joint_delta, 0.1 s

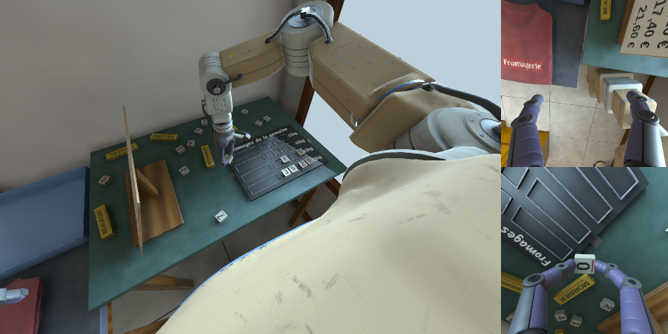R joints 99 25 -116 85 -68 9 31, 437 -242 939, 0 0 -100, -50 87 0, 25, tips 0 -21 145, 0 21 146. L joints -34 135 58 133 -71 34 -97, 286 293 1126, 0 0 -100, 0 -100 0, 126, tips 0 75 146, 0 -74 147. Torso joints 568. Base. Head -40 54. Camera 74 -47 1428, 45 -38 -81, -64 -77 0

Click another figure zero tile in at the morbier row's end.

R526607461561513496336485t500531484i500456473 L498501500500501498501500 T501
